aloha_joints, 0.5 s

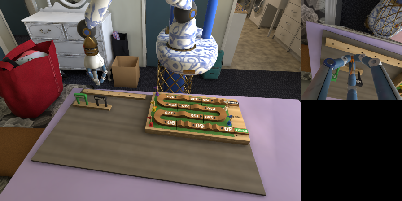R joints 49 43 -13 102 16 36 -146, 300 -406 89, 0 0 -100, 28 96 0, 7, tips 0 -11 147, 12 7 147, -9 6 147. Torso joints 577. Base. Camera 1018 -97 594, -76 -5 -65, -7 100 0
[0.863, 0.748, -0.231, 1.785, 0.271, 0.637, -2.542, 0.05, 0.000, -0.011, 0.147, 0.012, 0.007, 0.147, -0.009, 0.006, 0.147, 0.577, 0.000, 0.000, 0.000]

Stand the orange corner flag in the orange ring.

[0.417, 0.546, -0.443, 2.056, 0.396, 0.619, -1.784, 0.00, 0.000, -0.003, 0.143, 0.002, 0.002, 0.141, 0.000, -0.001, 0.142, 0.576, 0.000, 0.000, 0.000]
